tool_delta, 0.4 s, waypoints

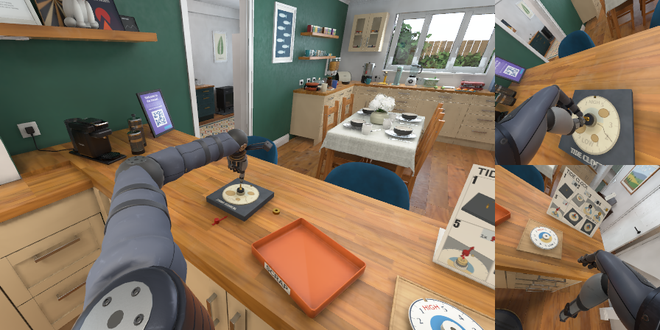R 302 304 20, 0 100 0, 87 0 49, 96, tips 15 -12 123, 21 106 124, 4 106 125, -13 107 122, -28 104 102. L -22 439 764, -1 100 0, 1 0 -100, 0, tips 15 -39 124, 17 -53 126, 6 -44 74, -10 -40 66, -21 -39 60. Camera 548, 0 45 89, 100 0 0

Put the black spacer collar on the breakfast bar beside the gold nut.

R500500500 L493489507500500500536t500528500i498470500m500500500r500500500l500500500
